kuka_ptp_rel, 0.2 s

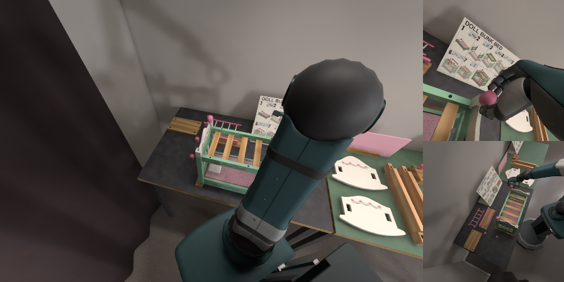R joints 59 6 126 12 1, 317 -397 342, 0 2 -100, 50 -86 -2, 33, tips 15 23 125, 21 71 125, 4 71 125. Torso joints 727. Base. Camera 9 139 895, 57 -29 -77, -45 -89 0

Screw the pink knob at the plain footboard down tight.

PTP_REL {A1 -0.57, A2 2.88, A3 -5.97, A4 9.65, A5 -8.28}
GRIP(33.1)
